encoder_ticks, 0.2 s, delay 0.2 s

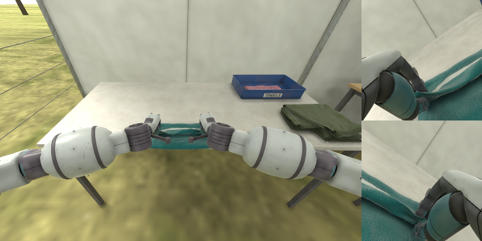R joints 88 46 -77 115 7 -71 78, 787 -116 40, 40 -1 -92, 92 0 40, 13, tips 21 40 154, 29 73 155, 6 74 155. L joints 90 47 -78 116 8 -70 79, 785 125 39, 40 0 -92, -92 0 -40, 3, tips 23 -51 151, 30 -75 154, 6 -74 154. Torso joints 393. Base. Head 0 39. Camera 236 0 555, 78 0 -63, 0 -100 0
3053,2567,1176,3360,2127,1241,2936,13,21,40,154,29,73,155,6,74,155,3067,2583,1157,3366,2133,1256,2949,3,23,-51,151,30,-75,154,6,-74,154,393,0,0,2048,2049,2492

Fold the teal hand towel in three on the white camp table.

3090,2557,1180,3336,2270,1222,2882,18,21,37,153,30,79,154,6,79,154,3106,2573,1160,3341,2279,1238,2893,19,21,-36,154,30,-79,155,6,-78,155,394,0,0,2048,2049,2492
